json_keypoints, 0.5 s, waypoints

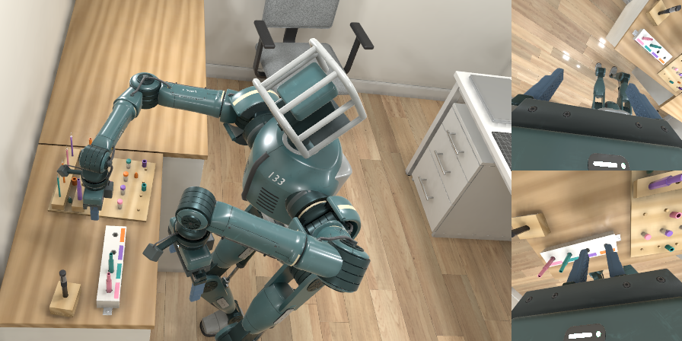R 521 -156 173, 1 0 -100, -39 -92 0, 30. L 440 253 451, 0 0 -100, 0 -100 0, 110. Base. Camera 734 791 1428, -41 -55 -72, -89 42 19
{"right": {"points": [520.2, -156.3, 293.3, 530.7, -133.2, 173.4, 511.5, -179.2, 173.2]}, "left": {"points": [439.5, 253.6, 570.6, 439.5, 188.5, 450.6, 439.5, 318.5, 450.5]}, "base": [0.0, 0.0, 0.000]}

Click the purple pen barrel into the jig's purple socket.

{"right": {"points": [532.6, -319.9, 269.0, 542.9, -297.6, 149.0, 521.8, -342.8, 149.1]}, "left": {"points": [439.5, 253.6, 570.5, 439.6, 188.5, 450.5, 439.6, 318.5, 450.5]}, "base": [-0.2, -0.1, 0.000]}
